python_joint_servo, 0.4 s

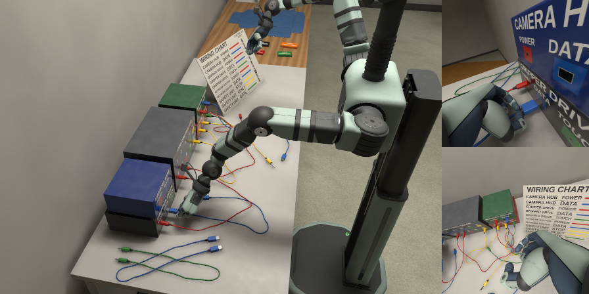R joints 161 25 -27 96 -35 -50 51, 479 -309 1156, -11 84 -53, 65 -34 -68, 15, tips 14 20 91, 14 59 91, 5 36 62, -8 34 56. L joints 97 3 12 67 46 5 91, 633 321 831, 56 -1 -83, 7 -100 6, 0, tips 14 -29 91, 16 -43 92, 5 -38 53, -8 -37 47. Torso joints 762. Base. Camera 286 1123 1867, 18 -74 -65, -97 -22 -1
right.servo_j([2.816, 0.432, -0.468, 1.684, -0.617, -0.874, 0.892])
right.gripper.move(0.015)
right.move_thumb(0.014, 0.020, 0.091)
right.move_index(0.014, 0.059, 0.091)
right.move_middle(0.005, 0.036, 0.062)
right.move_ring(-0.008, 0.034, 0.056)
left.servo_j([1.699, 0.048, 0.216, 1.178, 0.807, 0.090, 1.589])
left.gripper.move(0.000)
left.move_thumb(0.014, -0.029, 0.091)
left.move_index(0.016, -0.043, 0.092)
left.move_middle(0.005, -0.038, 0.053)
left.move_ring(-0.008, -0.037, 0.047)
torso.move(0.762)
base.move(0.000, 0.000, 0.000)

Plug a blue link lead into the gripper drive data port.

right.servo_j([2.813, 0.433, -0.465, 1.680, -0.617, -0.875, 0.894])
right.move_thumb(0.014, 0.020, 0.090)
left.servo_j([1.690, 0.044, 0.214, 1.153, 0.804, 0.079, 1.580])
left.move_thumb(0.016, -0.041, 0.085)
left.move_index(0.018, -0.032, 0.084)
left.move_middle(0.005, -0.037, 0.053)
left.move_ring(-0.008, -0.036, 0.047)
